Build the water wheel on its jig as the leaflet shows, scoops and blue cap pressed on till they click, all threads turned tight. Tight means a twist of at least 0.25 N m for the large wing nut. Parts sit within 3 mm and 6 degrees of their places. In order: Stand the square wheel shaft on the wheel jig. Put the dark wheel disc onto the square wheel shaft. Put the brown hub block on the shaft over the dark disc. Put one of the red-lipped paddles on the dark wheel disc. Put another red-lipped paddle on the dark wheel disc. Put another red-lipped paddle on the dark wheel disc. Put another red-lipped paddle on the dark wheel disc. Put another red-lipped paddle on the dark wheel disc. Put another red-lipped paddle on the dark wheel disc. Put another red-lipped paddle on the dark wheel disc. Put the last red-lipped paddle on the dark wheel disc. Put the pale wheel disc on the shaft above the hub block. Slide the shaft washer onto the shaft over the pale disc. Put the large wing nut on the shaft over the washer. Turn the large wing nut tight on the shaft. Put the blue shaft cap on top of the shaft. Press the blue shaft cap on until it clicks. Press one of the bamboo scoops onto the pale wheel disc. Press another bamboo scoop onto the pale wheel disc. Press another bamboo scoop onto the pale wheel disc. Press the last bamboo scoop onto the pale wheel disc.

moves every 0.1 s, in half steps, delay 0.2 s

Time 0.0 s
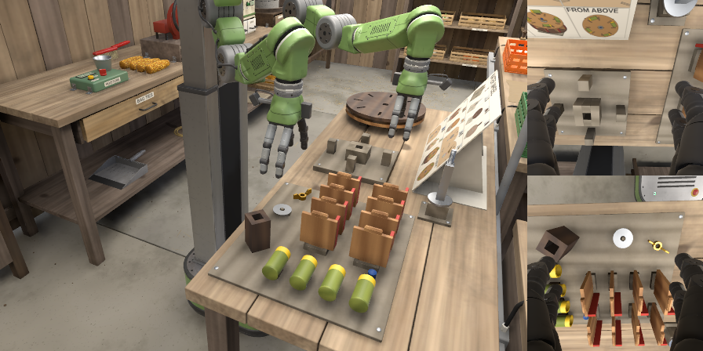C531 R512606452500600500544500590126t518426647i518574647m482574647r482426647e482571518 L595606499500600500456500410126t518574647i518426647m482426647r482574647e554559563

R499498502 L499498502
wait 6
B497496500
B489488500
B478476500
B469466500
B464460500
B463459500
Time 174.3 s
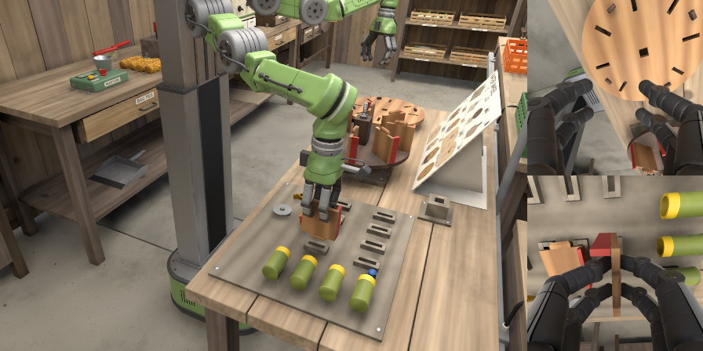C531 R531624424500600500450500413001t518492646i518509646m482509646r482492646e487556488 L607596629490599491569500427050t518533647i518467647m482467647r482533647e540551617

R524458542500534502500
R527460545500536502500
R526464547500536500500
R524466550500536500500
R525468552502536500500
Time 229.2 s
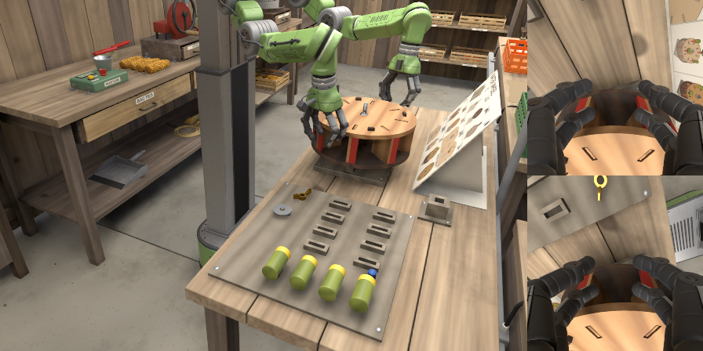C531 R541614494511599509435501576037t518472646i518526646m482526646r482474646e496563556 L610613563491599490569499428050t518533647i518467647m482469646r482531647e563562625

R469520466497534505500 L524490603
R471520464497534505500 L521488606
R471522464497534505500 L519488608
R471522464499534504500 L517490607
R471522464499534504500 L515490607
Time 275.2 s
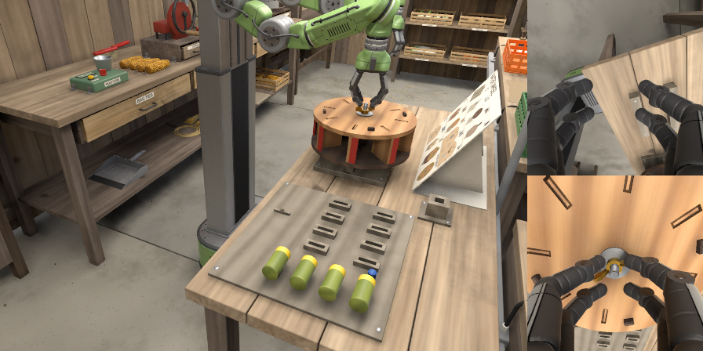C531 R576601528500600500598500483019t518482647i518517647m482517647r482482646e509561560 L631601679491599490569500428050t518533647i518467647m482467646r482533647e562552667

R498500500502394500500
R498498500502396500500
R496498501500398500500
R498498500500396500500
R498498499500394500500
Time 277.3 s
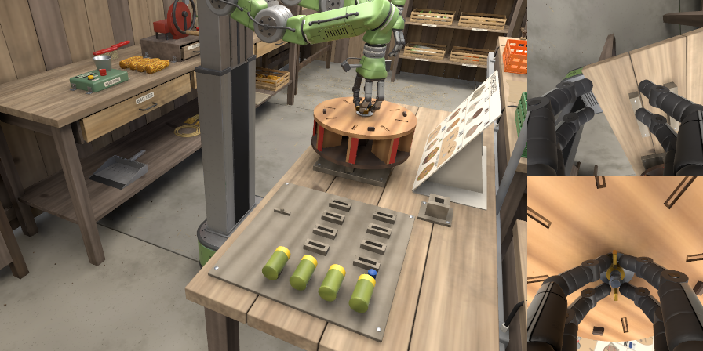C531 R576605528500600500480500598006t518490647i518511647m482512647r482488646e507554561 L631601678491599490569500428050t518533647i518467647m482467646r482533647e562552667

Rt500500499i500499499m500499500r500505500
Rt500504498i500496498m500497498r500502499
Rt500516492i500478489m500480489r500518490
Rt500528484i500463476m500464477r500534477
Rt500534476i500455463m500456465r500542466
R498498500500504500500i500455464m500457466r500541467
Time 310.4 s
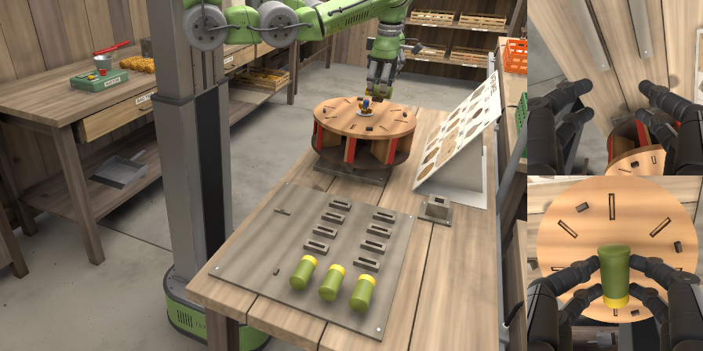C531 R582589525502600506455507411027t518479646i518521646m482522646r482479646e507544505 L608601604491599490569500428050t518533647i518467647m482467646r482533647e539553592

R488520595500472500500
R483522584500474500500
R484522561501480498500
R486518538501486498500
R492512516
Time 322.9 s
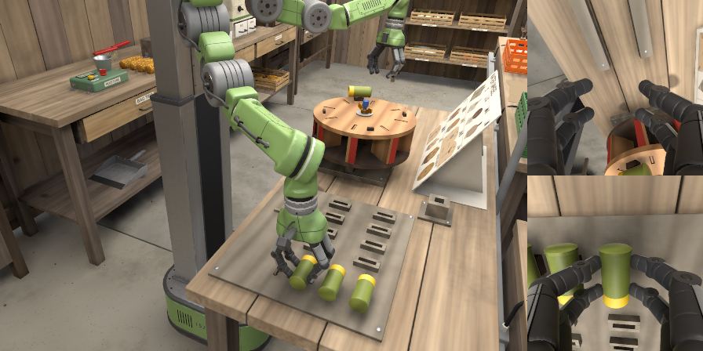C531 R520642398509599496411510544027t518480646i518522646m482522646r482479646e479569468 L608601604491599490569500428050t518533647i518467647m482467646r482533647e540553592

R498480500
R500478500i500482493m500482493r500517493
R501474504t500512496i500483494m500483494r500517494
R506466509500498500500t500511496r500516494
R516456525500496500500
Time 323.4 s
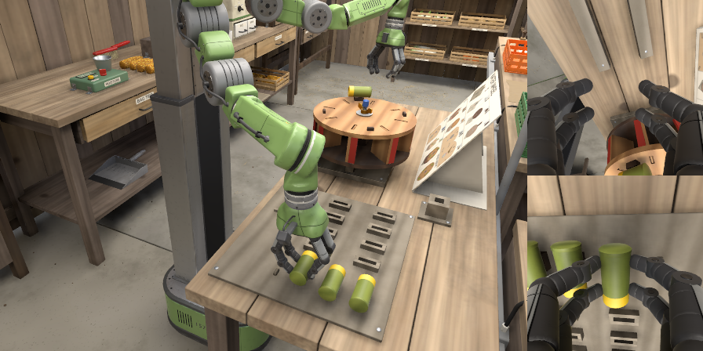C531 R520638398509599496411510544027t518479646i518522646m482522646r482479646e479568469 L608601603491599490569500428050t518533647i518467647m482467646r482533647e540553592

R529448543500494500500
R540444558500494500500
R549446569500494502500e505484530
R553452576502492501500e506484527
R555458577502492500500
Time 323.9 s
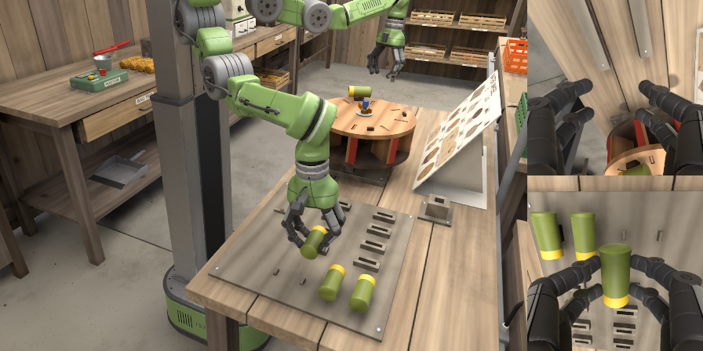C531 R526626406510599495409511541027t518479646i518522646m482522646r482479646e479566474 L608601603491599491569500428050t518533647i518467647m482467646r482533647e540553592

R556464579502494500500
R556464581502494500500
R557466583502492501500
R555470584502492501500
R554472582502492500500
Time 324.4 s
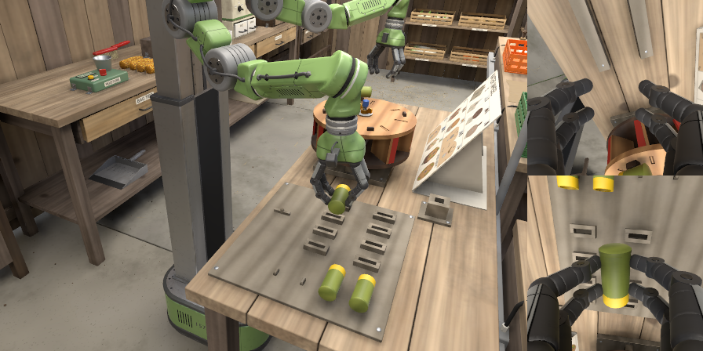C531 R542615428509600496407510535027t518479646i518522646m482522646r482479646e480564482 L608601604491599490569500428050t518533647i518467647m482467646r482533647e540552592

R555474584502492500500
R555474584502492500500
R555476584502492500500
R555478584502494500500
R555478586502494500500
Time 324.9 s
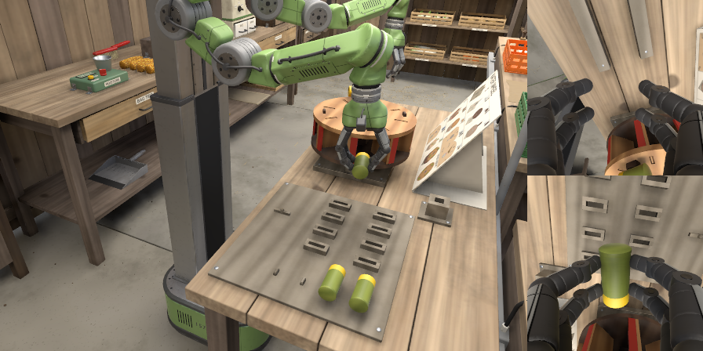C531 R557607451508600497404509528027t518479646i518522646m482522646r482479646e485562486 L608601604491599490569500428050t518533647i518467647m482467646r482533647e539552592

R555480584502492500500
R553482586502492500500
R553482586502492500500
R553482586502492500500
R553484586500494500500
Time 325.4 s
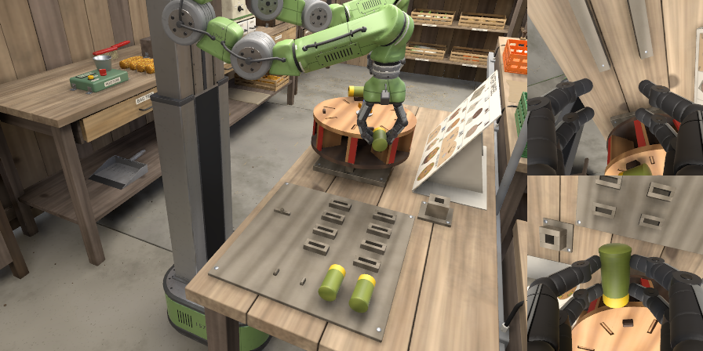C531 R574601477507600498402508521027t518479646i518522646m482522646r482479646e497558491 L608601604491599490569500428050t518533647i518467647m482467646r482533647e539552592

R553486586500494498500
R554486588501492498500
R552488588502492500500
R551488587502492500500
R551490585502492500500
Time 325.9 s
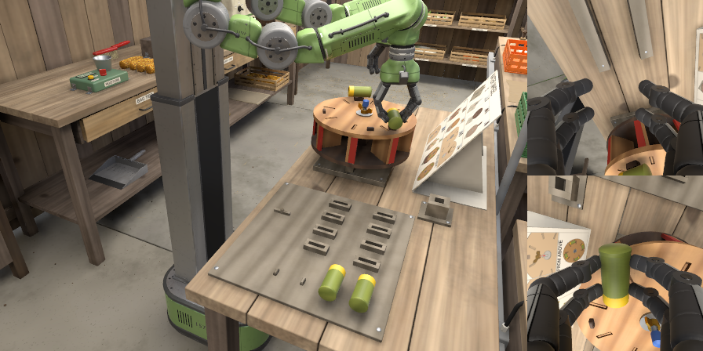C531 R588598498507600498401507515027t518479646i518522646m482522646r482479646e508554497 L608601604491599490569500428050t518533647i518467647m482467646r482533647e539552592

R548494581501494498500
R542496574501494498500
R531498554
R518498535501496498500
R508500517
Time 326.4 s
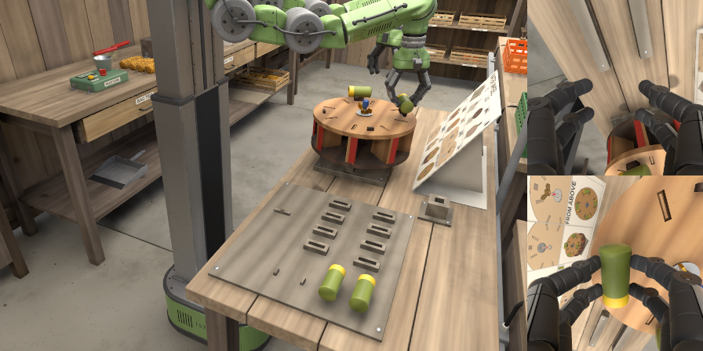C531 R602597521506600499401506508027t518479646i518522646m482522646r482479646e522547507 L608601604491599490569500428050t518533647i518467647m482467646r482533647e539552592

hold
hold
hold
hold
hold
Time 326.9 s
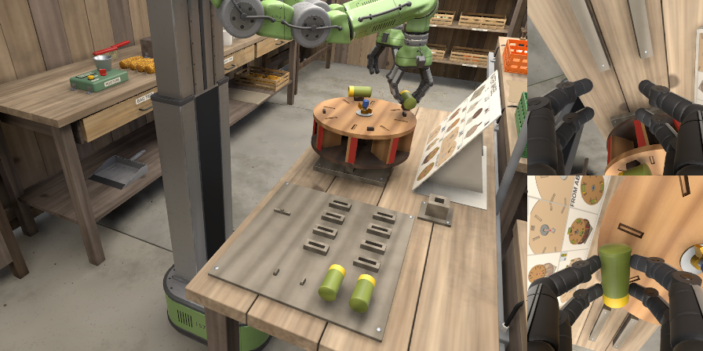C531 R605597526507600500400507507027t518479646i518522646m482522646r482479646e525545510 L608601604491599490569500428050t518533647i518467647m482467646r482533647e539552592

hold
R495498497
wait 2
R498498499
hold
R498502499
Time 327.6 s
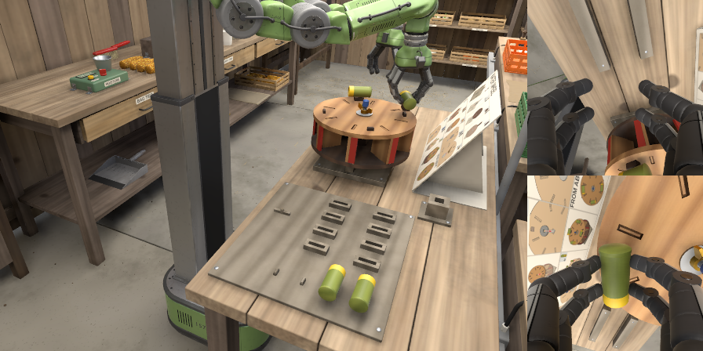C531 R604597526507600500400507507027t518479646i518522646m482522646r482479646e525545509 L608601604491599490569499428050t518533647i518467647m482467646r482533647e539552592

R498506499
R495510497
R495510497
R496510499
R498510500
R498508499
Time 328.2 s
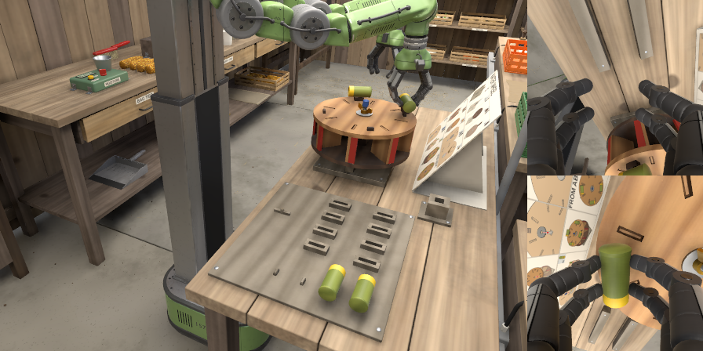C531 R604599526507600500400507507027t518479646i518522646m482522646r482479646e525546509 L608601604491599490569500428050t518533647i518467647m482467646r482533647e539552592

R498502499500498500500
hold
hold
R496498499
R496502499
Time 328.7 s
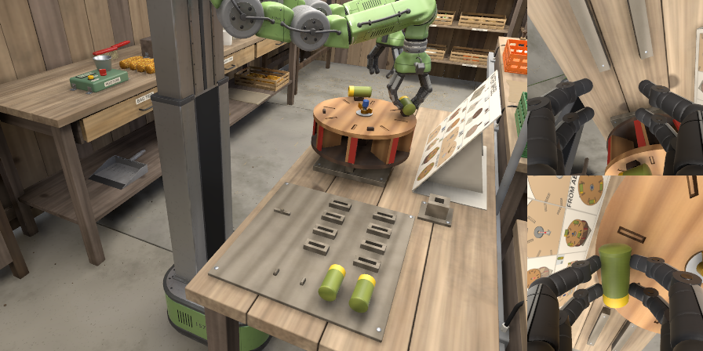C531 R605601526507600500400507506027t518479646i518522646m482522646r482479646e525547509 L608601604491599490569500428050t518533647i518467647m482467646r482533647e539552592

R496508499
R498512499
R498516499
R496522499
R496526499
R495524497t500512496i500480493m500481493r500518494
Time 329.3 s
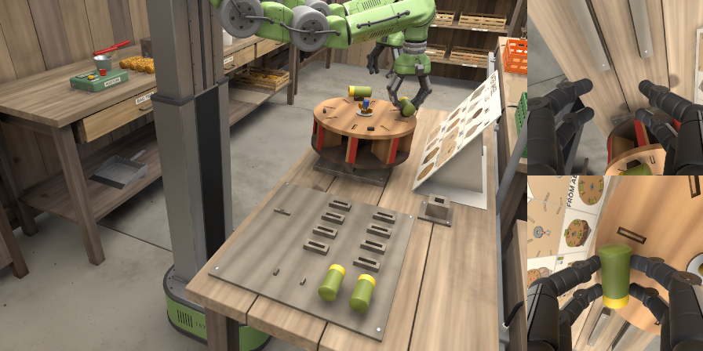C531 R605602526508600500400508506027t518479646i518522646m482522646r482479646e525547509 L607601604491599490569499428050t518533647i518467647m482467646r482533647e539552592

R495512497t500515495i500478492m500479492r500521492
R495502497t500516494i500477491m500477491r500523491
R495494497i500476491
R495490497
R496490499t500515494i500477491r500522491
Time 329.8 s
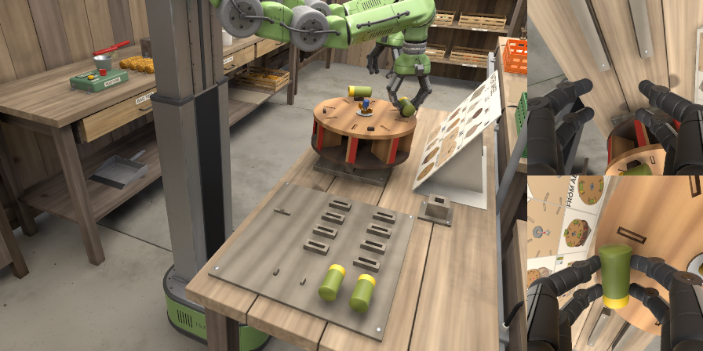C531 R605602526507600500400507506027t518480646i518522645m482522645r482479645e525547509 L608602604491599490569499428050t518533647i518467647m482467646r482533647e540552592

hold
Rt500514495i500478492m500478492r500521492
hold
Rm500479492r500520492
R498496499t500513495i500479492m500480492
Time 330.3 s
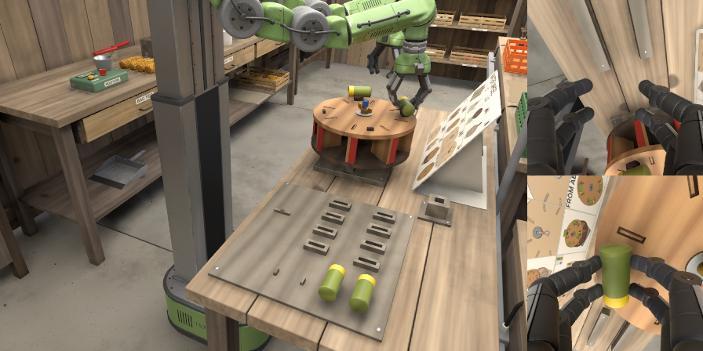C531 R604601526507600500400507506027t518480646i518522646m482522646r482479645e525547509 L608601604491599490569499428050t518533647i518467647m482467646r482533647e539552592

R498498499i500480493m500480493r500519493
R498500499t500506498i500489497m500490497r500510497
Rt500501500i500499500m500499500r500501500
Rt500499500i500501500m500501500r500499500
Rt500499500i500501500m500501500r500499500
Rt500498500i500501500m500501500r500498500
Rt500498500i500502500m500502500r500498500
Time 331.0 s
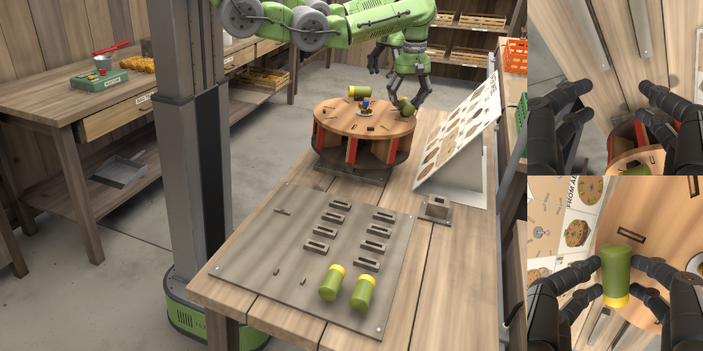C531 R605601526507600500400507506031t518478646i518525646m482524646r482477646e525547509 L608601604491599490569499428050t518533647i518467647m482467646r482533647e539552592

Rt500494500i500506500m500506500r500495500
Rr500495500
Rt500496500i500503500m500503500r500496500
Rt500498500r500497500
R496490499
R496474499
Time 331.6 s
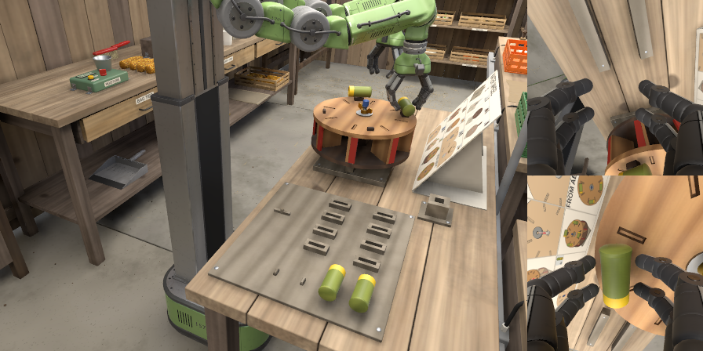C531 R605602526507600500400507506043t518471646i518530646m482530646r482472646e525547509 L608601604491599490569500428050t518533647i518467647m482467646r482533647e539552592

R495464497
R494464491500502500500
R484474477
R473484457500504500500
R462496433500506500500
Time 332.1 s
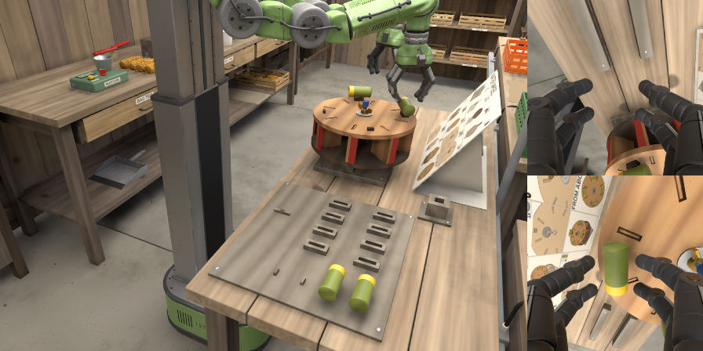C531 R604595525507600500400507507044t518471646i518530646m482530646r482470646e525545509 L608601604491599490569499428050t518533647i518467647m482467646r482533647e539552592

R453506414500508500500
R447514406500508500500
R445518404500508500500
R446520404498508500500
R446522404498508500500
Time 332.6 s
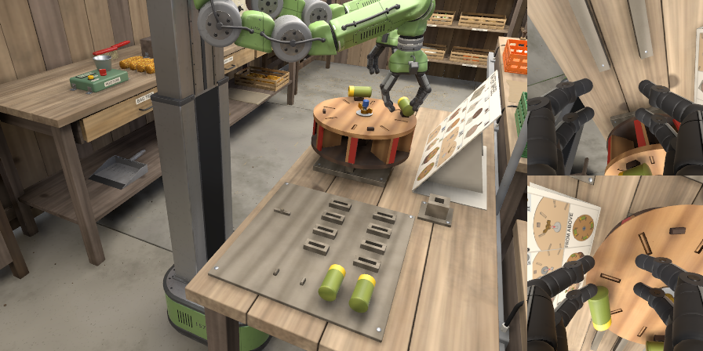C531 R593596504508600500401508512044t518471646i518530646m482530646r482470646e514551500 L608601604491599490569499428050t518533647i518467647m482467646r482533647e539552592

R446524404498508500500
R446524404498508500500
R448524403500508500500
R446526404500508500500
R446528404498508500500
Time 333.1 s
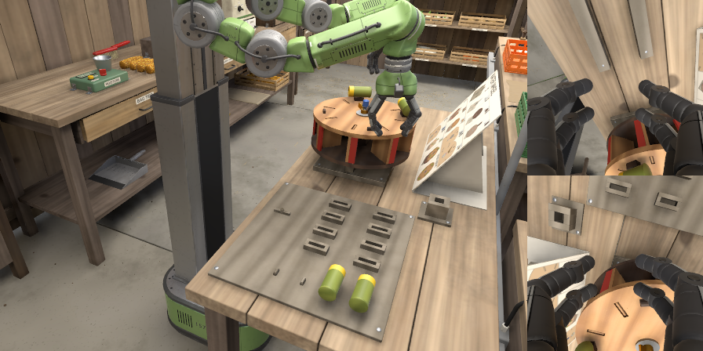C531 R578602475509600499403509521044t518471646i518530646m482530646r482470646e499559490 L608601604491599490569499428050t518533647i518467647m482467646r482533647e539552592

R447528406498508500500
R447528406498510500500
R449526405498510500500
R447528406500508500500
R447528406498508500500
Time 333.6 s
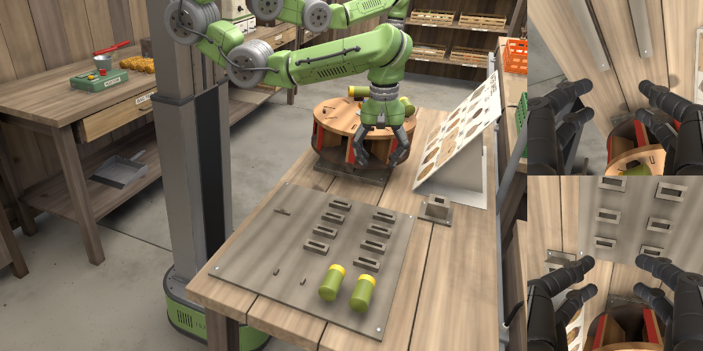C531 R566610452509600498404509528044t518471646i518530646m482530646r482470646e492563485 L608601604491599490569499428050t518533647i518467647m482467646r482533647e539552592

R449528405498508500500
R449528405498508499500
R447530408498508499500
R447530408498508500500
R449530407498508500500
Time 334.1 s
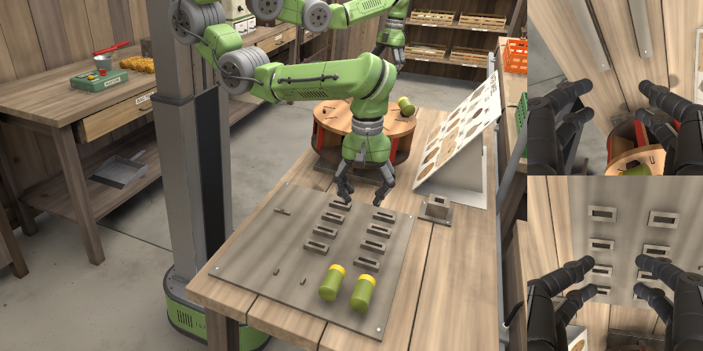C531 R552618426509600497407510535044t518471646i518530646m482530646r482470646e488565478 L608601604491599490569499428050t518533647i518467647m482467646r482533647e539552592

R449530407498508499500
R450528409498508499500
R453526414498508500500
R461522429498506500500
R472516449498504499500
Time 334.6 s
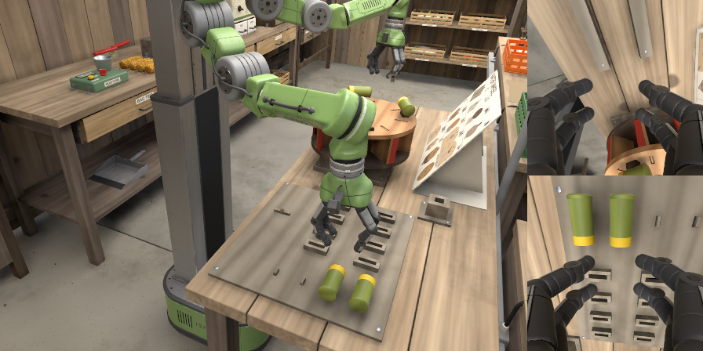C531 R539626401509600496410510542044t518471646i518530646m482530646r482470646e487565467 L608601604491599490569499428050t518533647i518467647m482467646r482533647e539552592

R483508471498504499500
hold
R498500500
R499498502
Re503484495
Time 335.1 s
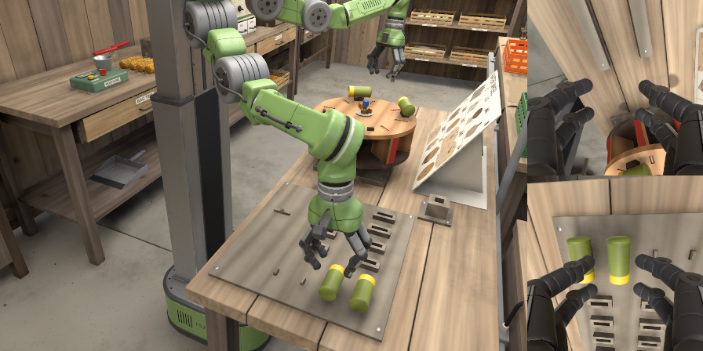C531 R534630391510599495411511545044t518471646i518530646m482530646r482470646e487564459 L608601603491599490569500428050t518533647i518467647m482467646r482533647e539552592

hold
hold
hold
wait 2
R499500504
hold
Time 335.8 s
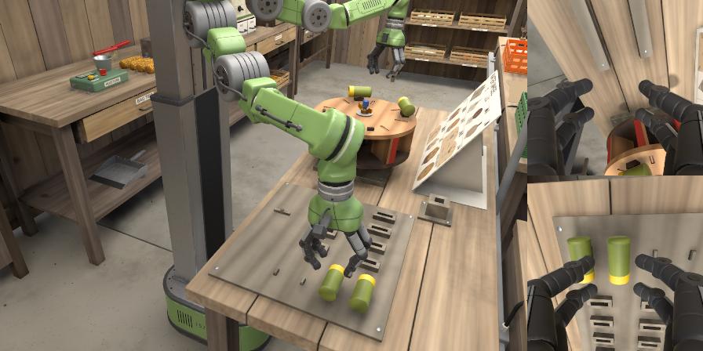C531 R534629391509599495411511544044t518471646i518530646m482530646r482470646e487563460 L608601603491599490569500428050t518533647i518467647m482467646r482533647e539552592

hold
hold
R500512500
R498528500
R498540500
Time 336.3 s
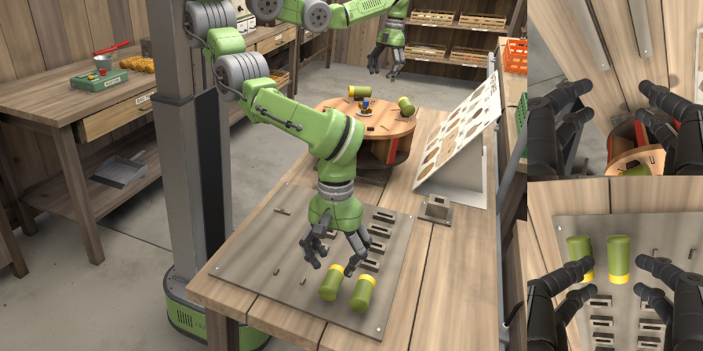C531 R534630391510599495411511544044t518471646i518530646m482530646r482470646e487563460 L608601603491599490569500428050t518533647i518467647m482467646r482533647e539552592

R498542500
R498536500
R499530502
R498516500
hold
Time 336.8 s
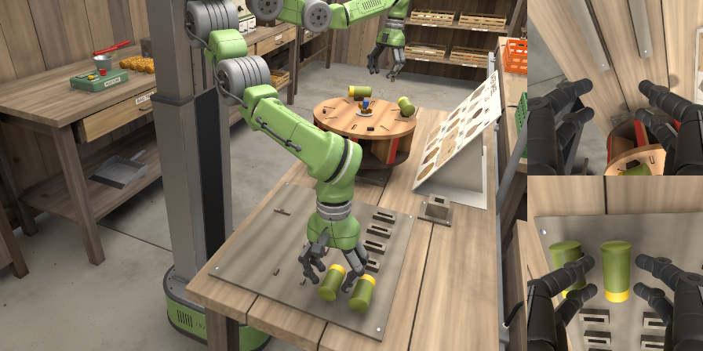C531 R534640391509599495411510544044t518471646i518530646m482530646r482470646e488565459 L608601603491599490569500428050t518533647i518467647m482467646r482533647e539552592

R499500502500500500500
R499498502t500502500i500498500m500498500r500502500
Rt500504500i500495500m500496500r500504500
Rm500496500r500504500
Rt500504500i500495500m500496500r500504500
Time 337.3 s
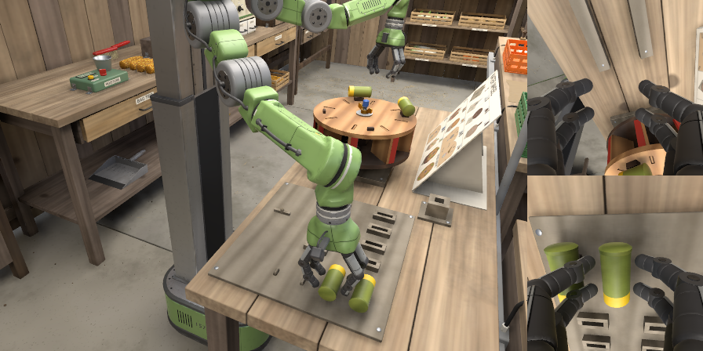C531 R534642391509599495411510544042t518472646i518529646m482529646r482471646e488565459 L608601603491599490569500428050t518533647i518467647m482467646r482533647e539552592

Rt500504500i500496500m500496500r500504500
Rt500504500i500496500m500496500r500504500
Rt500504499i500492498m500493498r500507498
Rt500515495i500477491m500477492r500522492
Rt500524489i500465482m500465483r500534483
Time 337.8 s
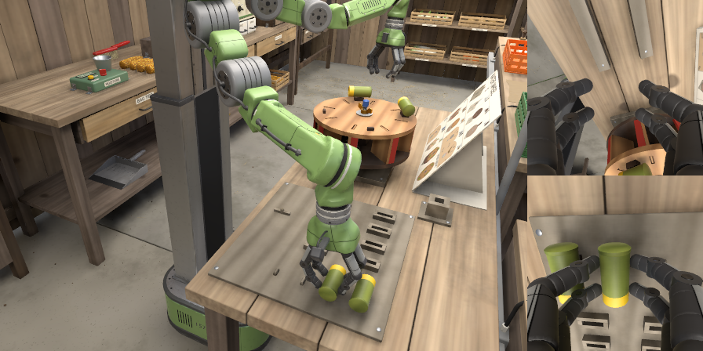C531 R534642391509599495411510544031t518477646i518524647m482523646r482477646e488565459 L608601603491599490569500428050t518533647i518467647m482467646r482533647e539552592

Rt500523490i500468485m500469485r500531485
Rt500519492i500472488m500472488r500528488
Rt500517493i500474489m500474489r500525490
Ri500475489m500475489r500524490
Rt500516494i500476490m500476490r500523491
R498492500
R498484500i500476491m500477491
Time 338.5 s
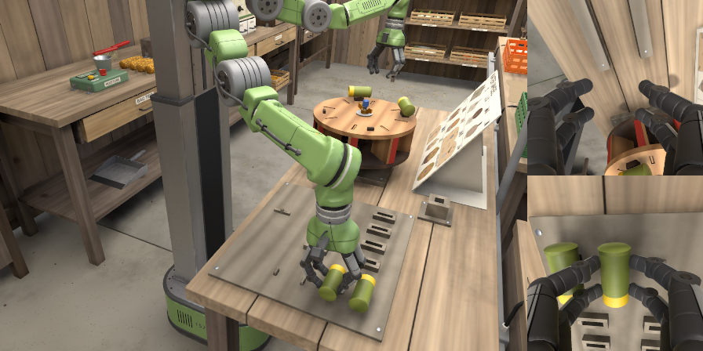C531 R534642391509599495411510544026t518479646i518521645m482521646r482479645e488565459 L608601603491599490569500428050t518533647i518467647m482467646r482533647e539552592

R498478500i500477491r500522491
R500476502t500515494
R502472508500504500500
R504464516500510500500
R511452537500516500500
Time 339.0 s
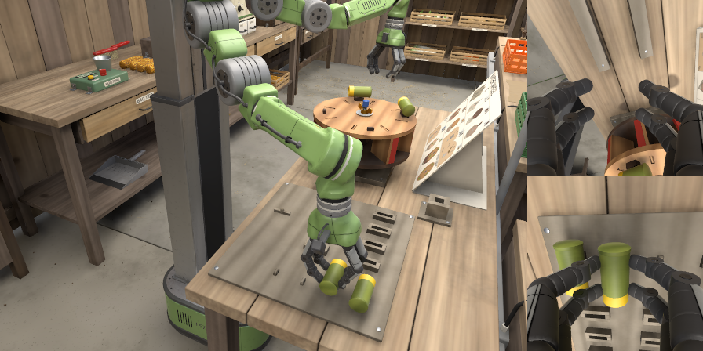C531 R534637391509599495411511545027t518479646i518521646m482521646r482479645e487564459 L608601603491599490569500428050t518533647i518467647m482467646r482533647e539552592

R520442559502522501500
R529440578502528501500
R533442589500530502500
R534448593502530501500
R535452595502530500500
